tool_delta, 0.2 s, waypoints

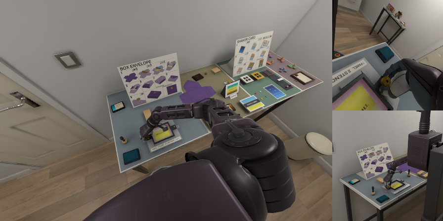R -113 670 234, 1 100 1, -83 1 -55, 22, tips 13 23 104, 20 57 106, 5 58 105, -9 34 56, -18 33 50. Base. Head -29 57. Camera 709, 0 84 54, 100 0 0

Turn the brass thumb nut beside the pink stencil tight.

R499502498498500472482t503526490i498485495m500487495r500500498l500500498
